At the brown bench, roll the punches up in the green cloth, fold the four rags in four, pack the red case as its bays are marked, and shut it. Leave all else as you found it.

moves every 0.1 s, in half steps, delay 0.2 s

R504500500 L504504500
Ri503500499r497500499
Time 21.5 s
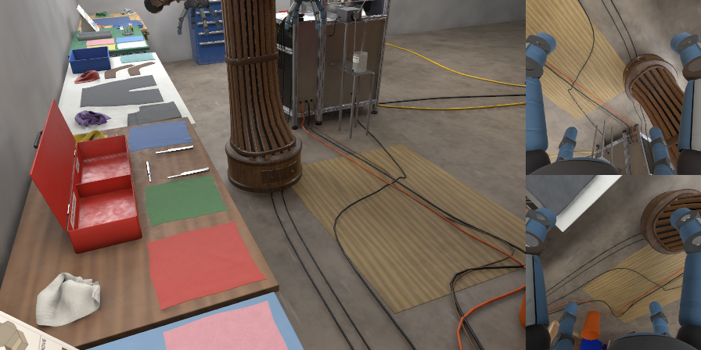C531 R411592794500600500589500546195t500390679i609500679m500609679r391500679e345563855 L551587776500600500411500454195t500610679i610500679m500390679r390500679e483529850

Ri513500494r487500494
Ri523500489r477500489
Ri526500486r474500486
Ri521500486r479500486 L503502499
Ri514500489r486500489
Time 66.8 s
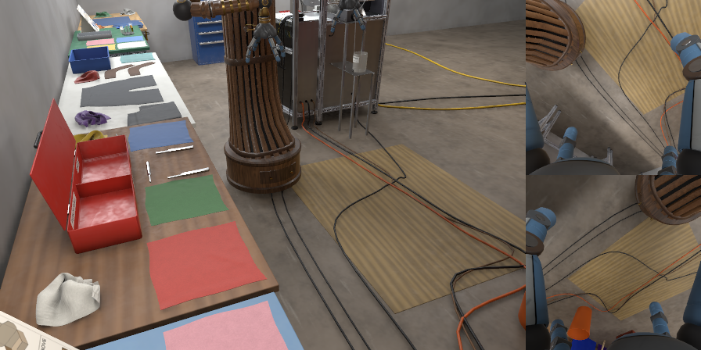C531 R498632795500600500589500545195t500390679i646500657m500609679r356500660e398566788 L624611878500600500589500545195t500610679i646500657m500390679r354500657e648555979

R503534499e479532509 L503536499e504530495
R503542499e479540509 L503544499e503538497
R503552499e479544511 L505552498e501544496
R503558499e478546513 L504556500e499548497
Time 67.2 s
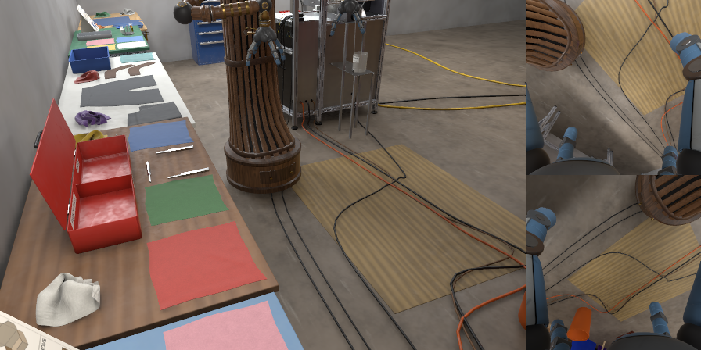C531 R498637795500600500589500545195t500390679i646500657m500609679r356500660e398570788 L624617879500600500589500545195t500610679i646500657m500390679r354500657e648559979

R503550499e481542512 L503550499e501542498
R503540499e479538509 L503542499e503536497
R503540499e480538508 L503542499e504536495
R503546499e482542508 L503548499e501542496
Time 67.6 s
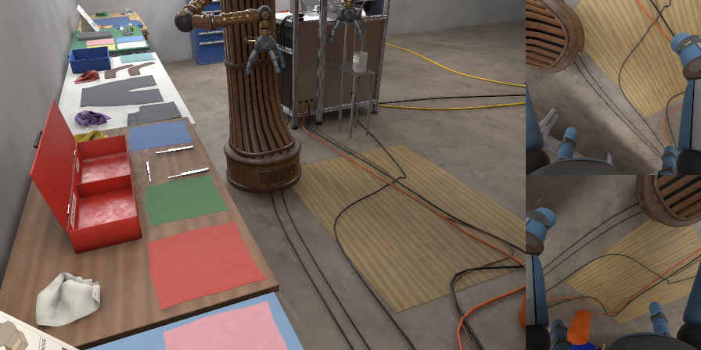C531 R498648795500600500589500545195t500390679i646500657m500609679r356500660e397580788 L624628878500600500589500545195t500610679i646500657m500390679r354500657e647569979

R505544498e482540508 L504546500e501542496
R505544498e482540508 L504544500e501538496
R503542499e479538509 L503542499e504536495
R502542501e479538509 L503544499e504538495
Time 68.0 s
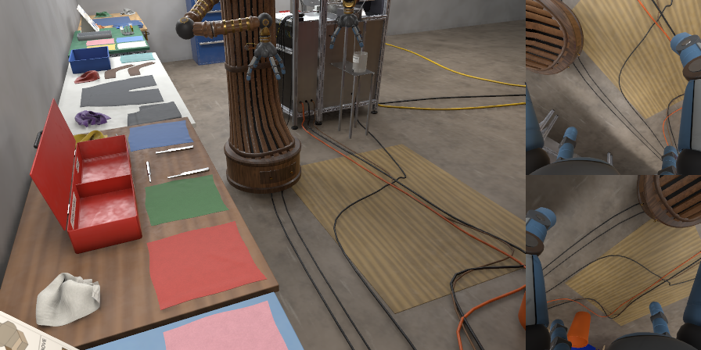C531 R498657795500600500589500545195t500390679i646500657m500609679r356500660e397589788 L624637879500600500589500545195t500610679i646500657m500390679r354500657e647579979

R503542499e480538508 L503544499e501540496
R503544499e482540508 L503544499e501540496
R503544499e481540510 L504546500e503538497
R503542499e482540508 L504544500e503536497
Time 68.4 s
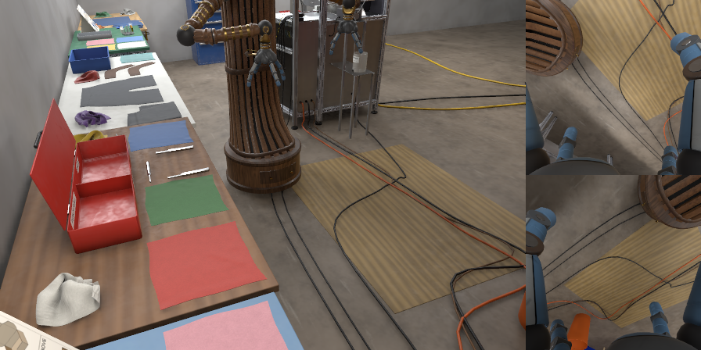C531 R498666795500600500589500545195t500390679i646500657m500609679r356500660e397598788 L624646879500600500589500545195t500610679i646500657m500390679r354500657e647587979

R503542499e482540508 L503544499e504538495
R503544499e482540508 L503544499e502540494
R503544499e482540508 L503544499e501540496
R503536499e483536506 L503538499e504536495
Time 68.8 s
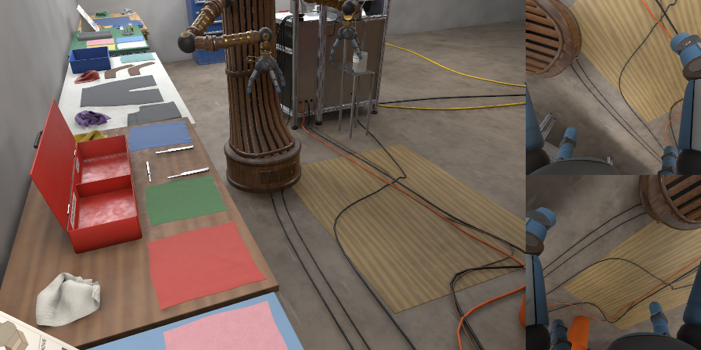C531 R498675795500600500589500545195t500390679i646500657m500609679r356500660e397607788 L624655879500600500589500545195t500610679i646500657m500390679r354500657e647596979

R503526499e483530504 L503528499e507528494
R503516499 L503516499
hold
hold
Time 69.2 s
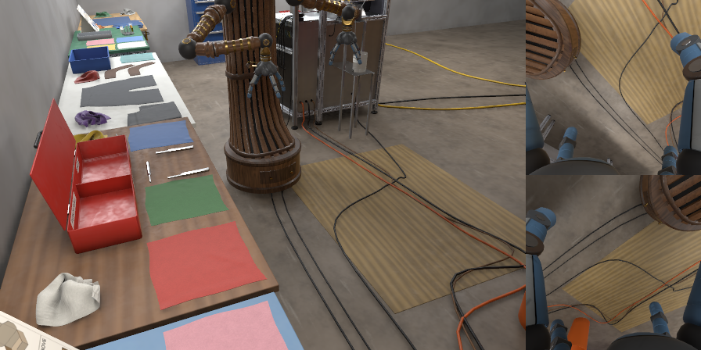C531 R498681795500600500589500545195t500390679i646500657m500609679r356500660e397615788 L624661879500600500589500545195t500610679i646500657m500390679r354500657e648605979

hold
B502500500
B505499500
B507499500
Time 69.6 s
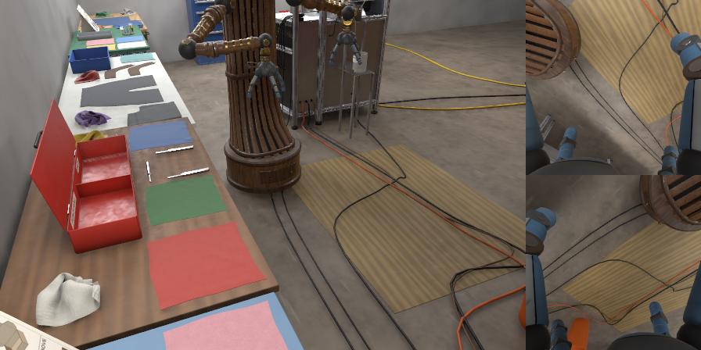C531 R498681795500600500589500545195t500390679i646500657m500609679r356500660e397616788 L624661879500600500589500545195t500610679i646500657m500390679r354500657e648605979

B509499500
B509498500
L504504500 B509498500
B508499500
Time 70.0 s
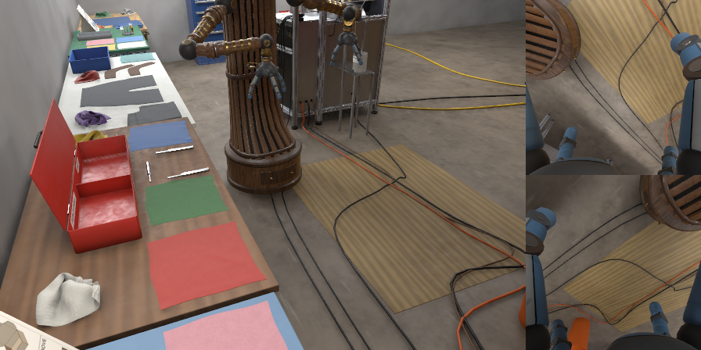C531 R499682792500600500589500545195t500390679i646500657m500609679r356500660e398616785 L625661875500600500589500545195t500610679i646500657m500390679r354500657e649605976

B507499500
R504502500 B505499500
hold
hold
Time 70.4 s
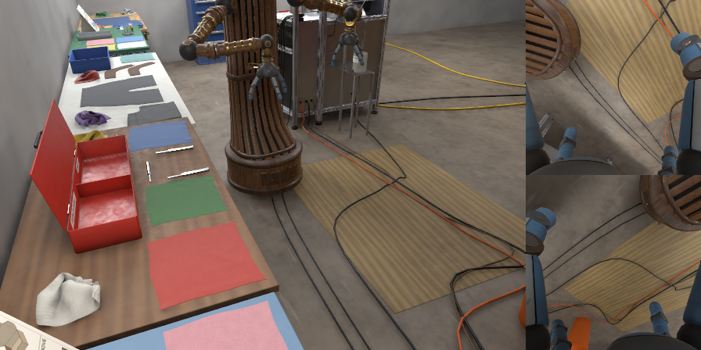C531 R500682788500600500589500545195t500390679i646500657m500609679r356500660e399616782 L626661872500600500589500545195t500610679i646500657m500390679r354500657e650605973

hold
hold
hold
hold
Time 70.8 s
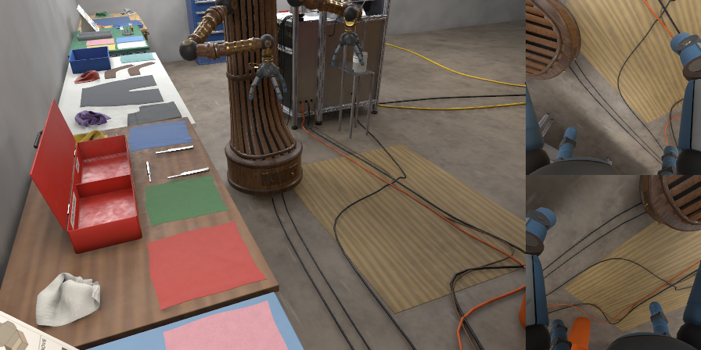C531 R500681788500600500589500545195t500390679i646500657m500609679r356500660e399616781 L626661872500600500589500545195t500610679i646500657m500390679r354500657e650605972

hold
hold
hold
hold
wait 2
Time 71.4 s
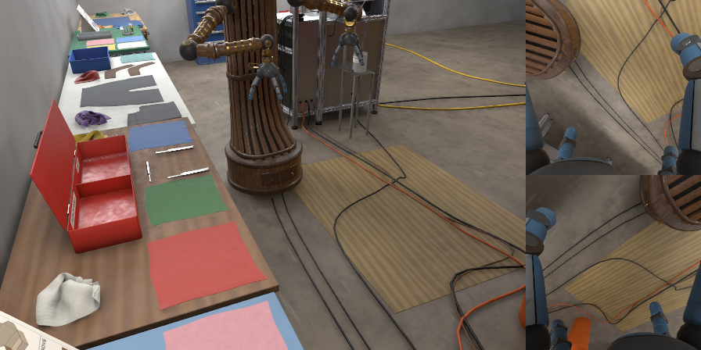C531 R501681788500600500589500545195t500390679i646500657m500609679r356500660e399616781 L626661872500600500589500545195t500610679i646500657m500390679r354500657e650605972

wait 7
B501499500
B502499500
B503498500
B504497500
B505496500
B506495500
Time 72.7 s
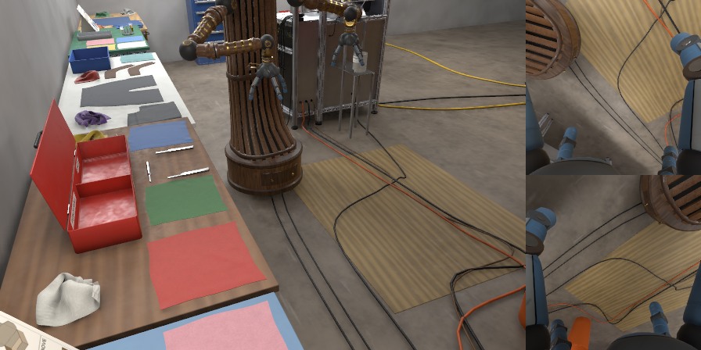C531 R500681787500600500589500545195t500390679i646500657m500609679r356500660e399616780 L626661871500600500589500545195t500610679i646500657m500390679r354500657e650605971

B507495500
B508495500
B508495499
B509494499
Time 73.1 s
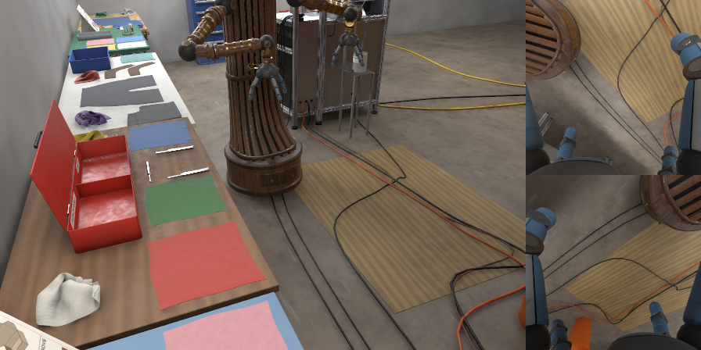C531 R500681784500600500589500545195t500390679i646500657m500609679r356500660e399616777 L626661868500600500589500545195t500610679i646500657m500390679r354500657e649605968

B509494499
B509494500
B508495499
B508495499
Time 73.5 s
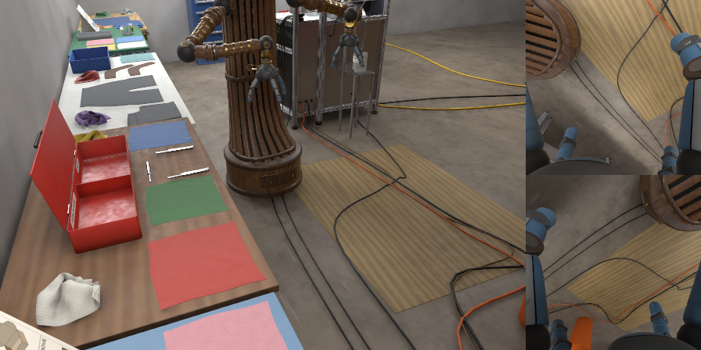C531 R499682780500600500589500545195t500390679i646500657m500609679r356500660e398616773 L625661864500600500589500545195t500610679i646500657m500390679r354500657e648605964

B508496499
B507496500
B506497499
L504504501 B505497499
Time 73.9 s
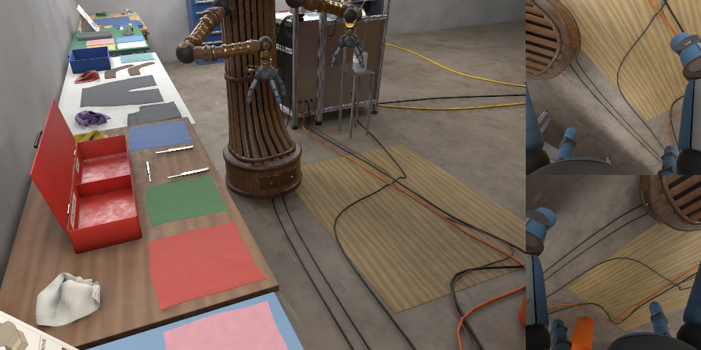C531 R498681776500600500589500545195t500390679i646500657m500609679r356500660e398616769 L624661859500600500589499545195t500610679i646500657m500390679r354500657e647605961

B504498499
hold
hold
hold
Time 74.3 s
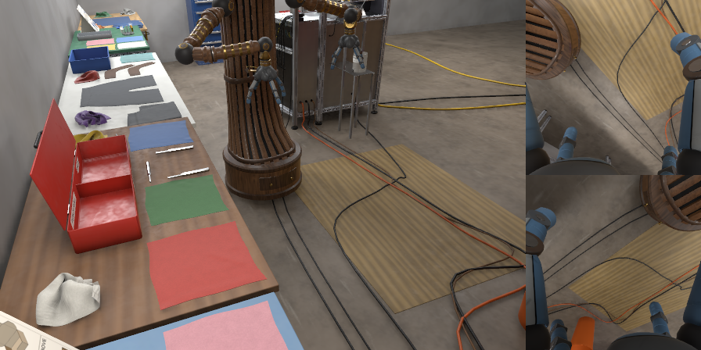C531 R498682773500600500589500545195t500390679i646500657m500609679r356500660e397616766 L624661857500600500589499545195t500610679i646500657m500390679r354500657e647605959

L504504501
hold
hold
hold
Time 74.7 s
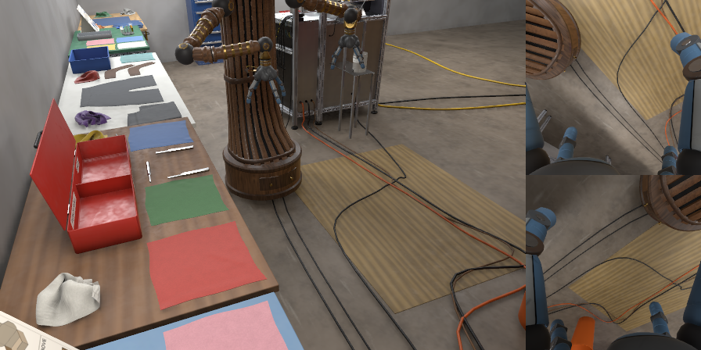C531 R498681773500600500589500545195t500390679i646500657m500609679r356500660e398616766 L624661857500600500589500545195t500610679i646500657m500390679r354500657e646605959

hold
hold
hold
hold
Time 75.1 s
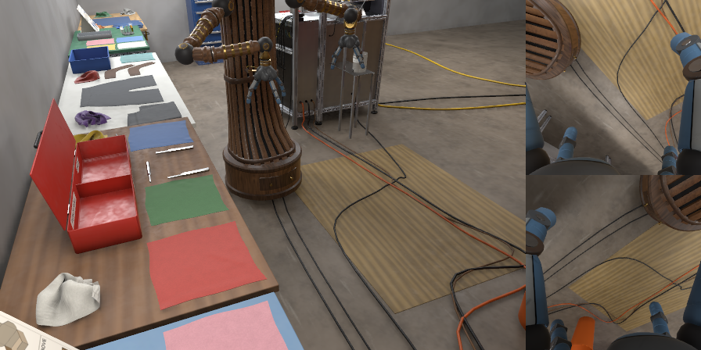C531 R498682773500600500589500545195t500390679i646500657m500609679r356500660e397616766 L624661857500600500589499545195t500610679i646500657m500390679r354500657e646605959

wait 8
B502499500
B505498500
B506498500
B505499499
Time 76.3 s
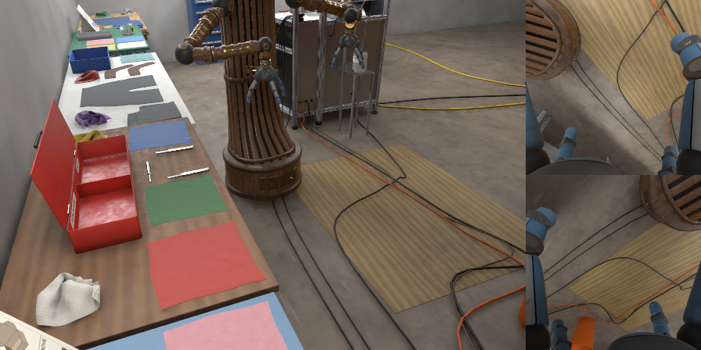C531 R498681773500600500589500545195t500390679i646500657m500609679r356500660e398616766 L624661857500600500589500545195t500610679i646500657m500390679r354500657e646605959

hold
L504504506
hold
hold
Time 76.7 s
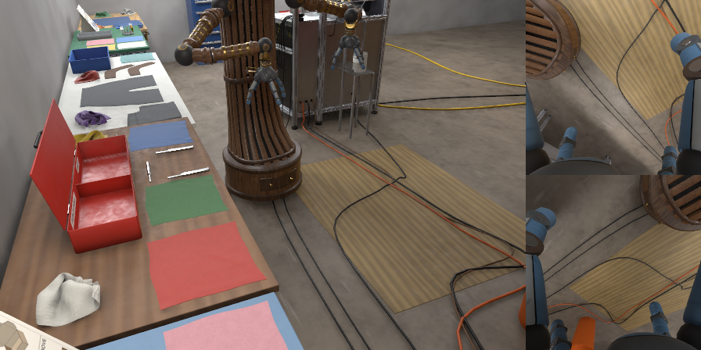C531 R498682770500600500589500545195t500390679i646500657m500609679r356500660e398616764 L624661854500600501589499545195t500610679i646500657m500390679r354500657e646605957

hold
hold
hold
L501502503
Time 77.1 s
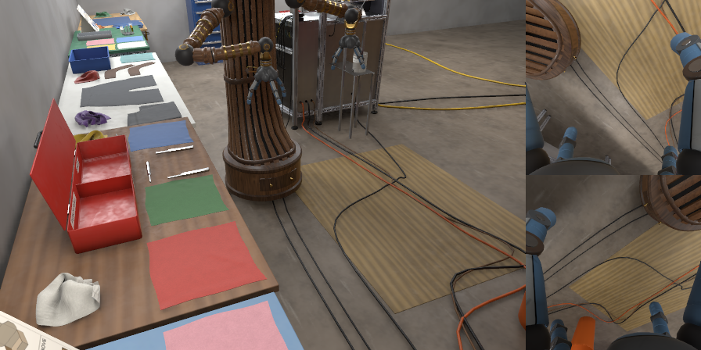C531 R498682771500600500589500545195t500390679i646500657m500609679r356500660e399616763 L624662855500600500589500545195t500610679i646500657m500390679r354500657e646605958

hold
R503500503
hold
hold
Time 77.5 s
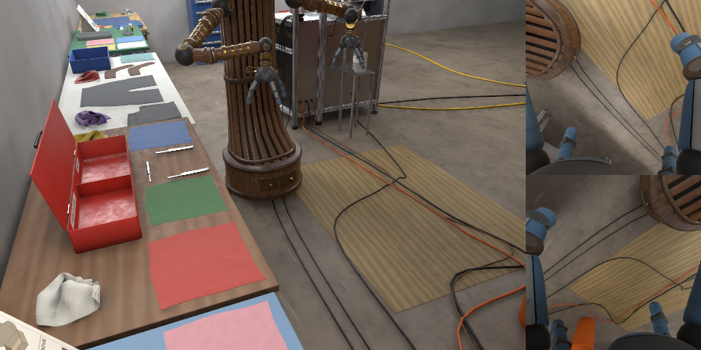C531 R498682771500600500589500545195t500390679i646500657m500609679r356500660e398616764 L624661855500600500589499545195t500610679i646500657m500390679r354500657e646605958

hold
hold
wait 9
B501499500
B502497500
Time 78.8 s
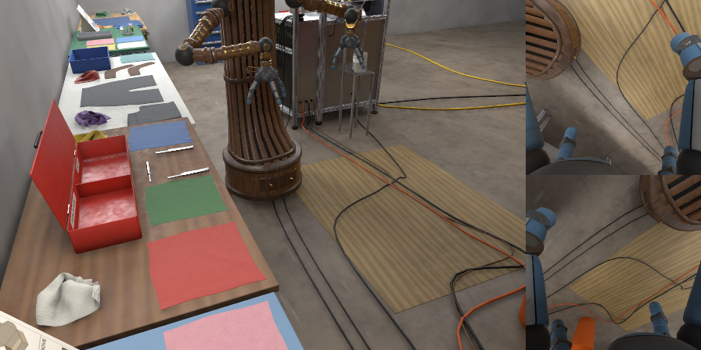C531 R498682771500600500589500545195t500390679i646500657m500609679r356500660e399616763 L624662855500600500589499545195t500610679i646500657m500390679r354500657e646605958

L501502503 B504496500
B505495500
B506494499
B506493499
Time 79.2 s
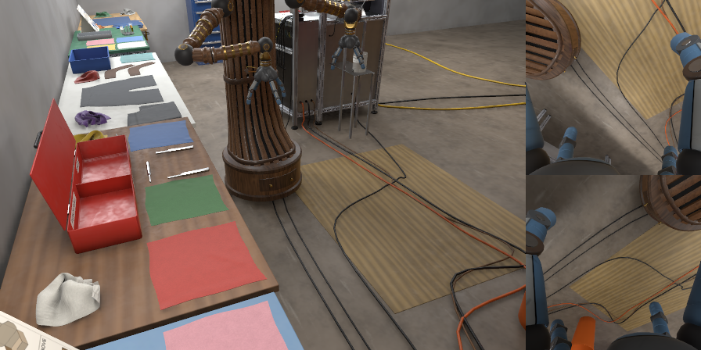C531 R498681770500600499589500545195t500390679i646500657m500609679r356500660e398616762 L623661854500600500589500545195t500610679i646500657m500390679r354500657e645605957

B506492500
B506492500
B505492500
B503493500
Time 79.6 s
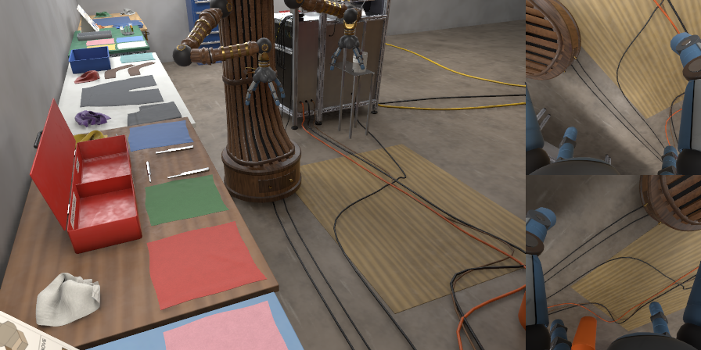C531 R496681766500600500589500545195t500390679i646500657m500609679r356500660e397616759 L622661850501600500589499545195t500610679i646500657m500390679r354500657e644605953

B502493500
hold
hold
hold
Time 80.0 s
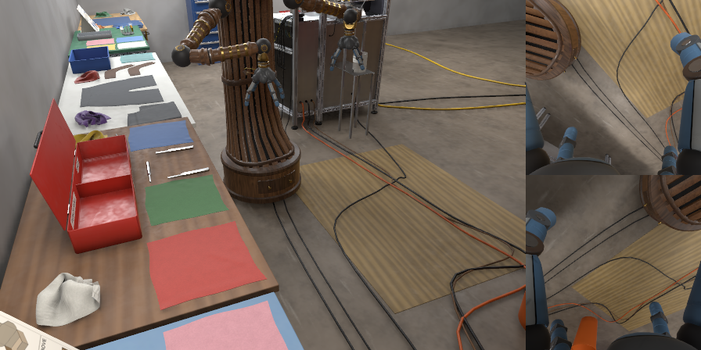C531 R495681763500600500589500545195t500390679i646500657m500609679r356500660e396616756 L621661848500600500589500545195t500610679i646500657m500390679r354500657e644605950

B500500500
R503504497
R503504497
hold
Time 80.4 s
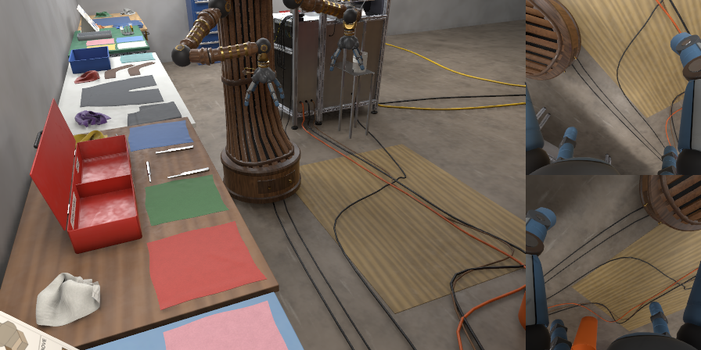C531 R495681763500600500589500545195t500390679i646500657m500609679r356500660e396616755 L621661848500600500589500545195t500610679i646500657m500390679r354500657e644605949

hold
L504504501
hold
hold
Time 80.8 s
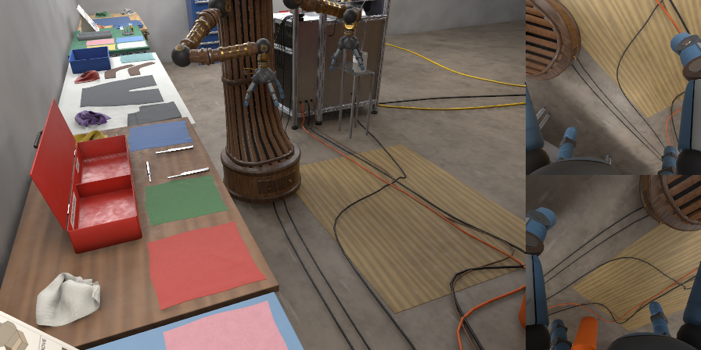C531 R495681763500600500589500545195t500390679i646500657m500609679r356500660e396616755 L621661847500600500589499545195t500610679i646500657m500390679r354500657e644605949

hold
hold
L504504500
hold
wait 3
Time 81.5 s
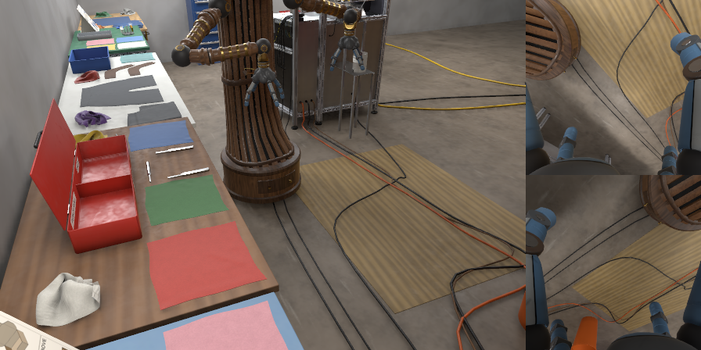C531 R495681763500600500589500545195t500390679i646500657m500609679r356500660e396616755 L621661848500600500589500545195t500610679i646500657m500390679r354500657e644605949

hold
B501500500
B503499500
L503504499 B506499500
R503502499 B508499499
B508499499
hold
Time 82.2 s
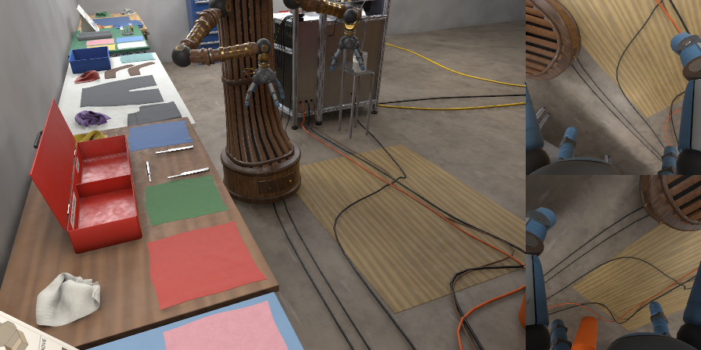C531 R496681762500600500589500545195t500390679i646500657m500609679r356500660e396616754 L622661847500600500589500545195t500610679i646500657m500390679r354500657e643605949

hold
hold
hold
hold
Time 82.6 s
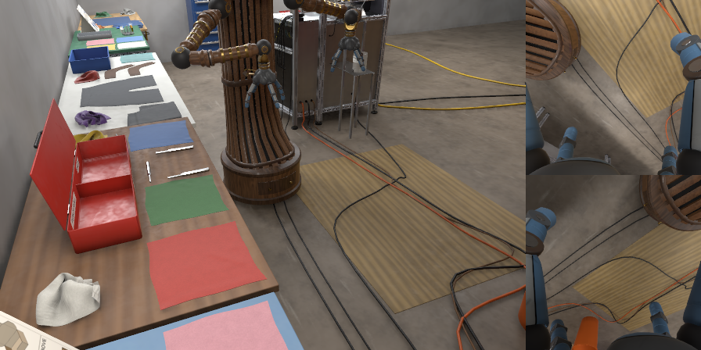C531 R496682759500600500589500545195t500390679i646500657m500609679r356500660e396616752 L622662844500600501589499545195t500610679i646500657m500390679r354500657e643605948

hold
hold
hold
hold
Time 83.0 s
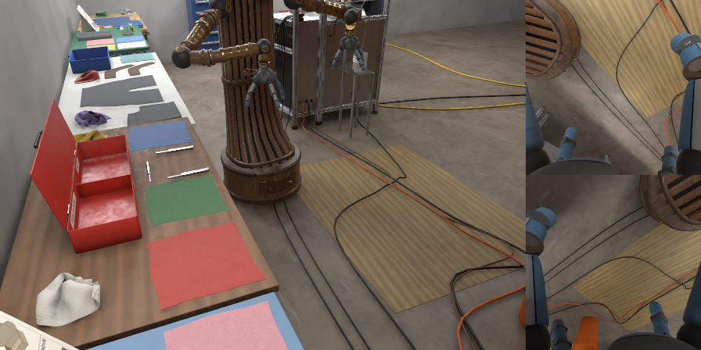C531 R496681760500600500589500545195t500390679i646500657m500609679r356500660e397616752 L622661845500600500589499545195t500610679i646500657m500390679r354500657e643605948

hold
L502502505 B500500500
hold
hold
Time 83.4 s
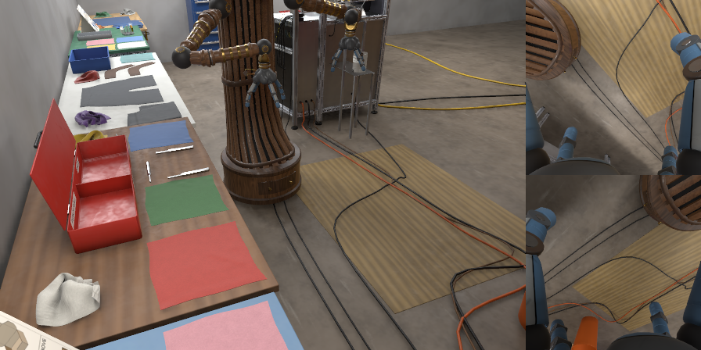C531 R496682760500600500589500545195t500390679i646500657m500609679r356500660e397616752 L622662844500600500589499545195t500610679i646500657m500390679r354500657e643605949

hold
hold
hold
hold
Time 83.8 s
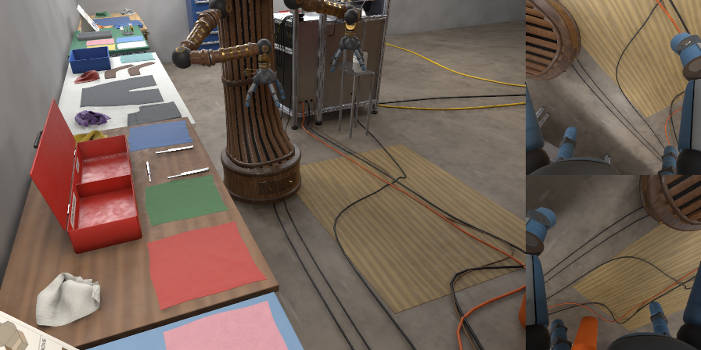C531 R497681760500600500589500546195t500390679i646500657m500609679r356500660e397616752 L622661845500600500589500546195t500610679i646500657m500390679r354500657e643605949

hold
hold
hold
R501500503
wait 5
B502500500
B504499500
B504499499
L501502503
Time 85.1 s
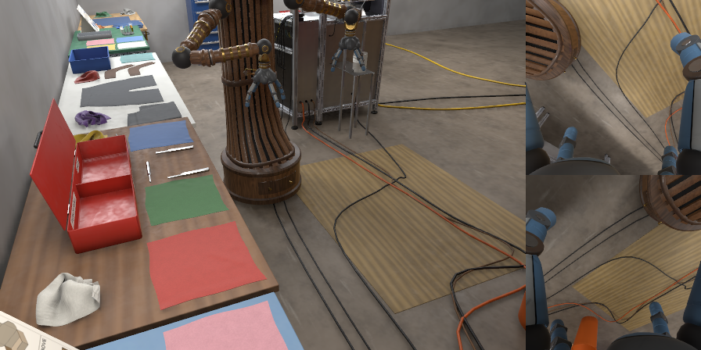C531 R497681760500600500589500546195t500390679i646500657m500609679r356500660e397616752 L622661845500600500589499546195t500610679i646500657m500390679r354500657e643605949

hold
hold
hold
hold
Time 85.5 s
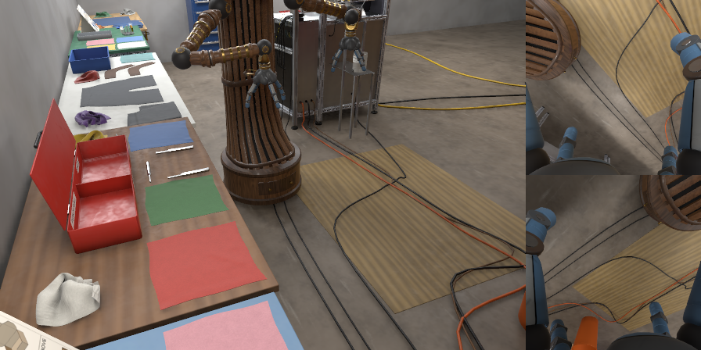C531 R497682758500600500589500546195t500390679i646500657m500609679r356500660e397616751 L622661843500600501589499546195t500610679i646500657m500390679r354500657e643605948

hold
hold
R501500503 L502502505 B500500500
L502502505
